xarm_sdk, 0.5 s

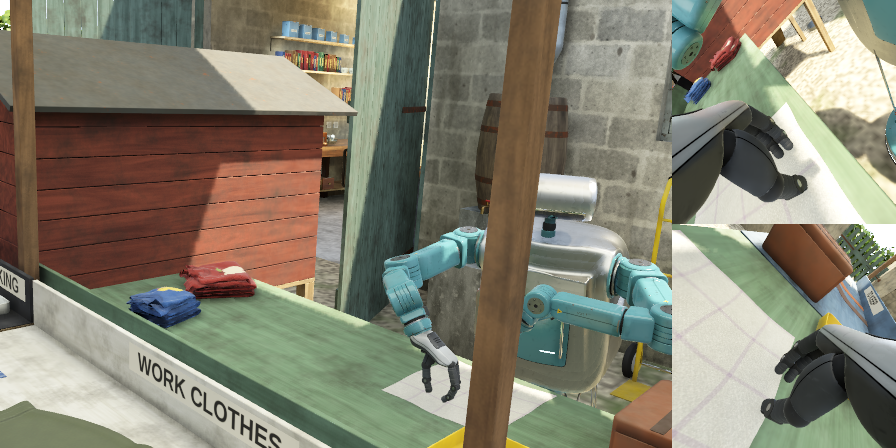R 646 -31 47, 0 0 -100, 11 99 0, 35, tips 15 22 124, 22 72 126, 4 72 125. L 393 -2 46, 0 0 -100, 11 99 0, 35, tips 15 -22 125, 22 -72 125, 4 -72 125. Base. Camera 1959 608 718, -79 -58 -20, -60 80 6
right.set_servo_cartesian([645.9, -31.1, 47.0, 180.0, 0.0, 173.6])
right.set_gripper_position(306)
right.move_thumb(15.2, 22.3, 124.0)
right.move_index(21.6, 71.7, 125.6)
right.move_middle(4.0, 71.9, 125.4)
left.set_servo_cartesian([392.8, -2.4, 46.0, 179.8, -0.1, 173.6])
left.set_gripper_position(311)
left.move_thumb(14.9, -21.8, 124.7)
left.move_index(21.6, -71.9, 125.2)
left.move_middle(3.9, -72.0, 125.4)
base.move(0.0, 0.0, 0.0)

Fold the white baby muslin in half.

right.set_servo_cartesian([647.0, -30.8, 23.8, 180.0, 0.0, 173.6])
right.set_gripper_position(307)
right.move_thumb(15.3, 22.0, 124.1)
right.move_index(21.6, 71.8, 125.6)
right.move_middle(4.0, 71.9, 125.3)
left.set_servo_cartesian([391.5, -4.0, 23.6, 179.8, -0.1, 173.7])
left.set_gripper_position(313)
left.move_thumb(15.0, -21.6, 124.7)
left.move_middle(4.0, -72.0, 125.4)
base.move(0.0, -0.2, 0.0)
